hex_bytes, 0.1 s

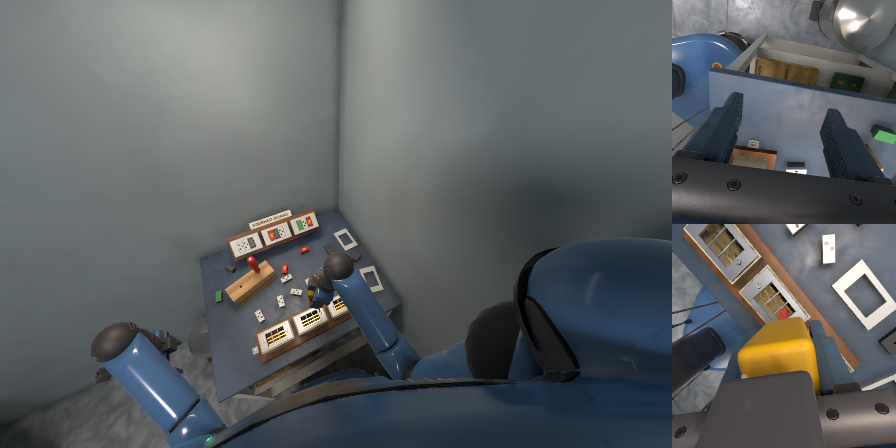R -65 713 274, -32 95 2, 7 0 100, 46. L -471 757 108, 0 100 0, -44 0 90, 72. Base. Camera 932, 0 78 63, 100 0 0

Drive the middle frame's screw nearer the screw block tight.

7F57FF8238008008009D28008008008008008003AF800800800
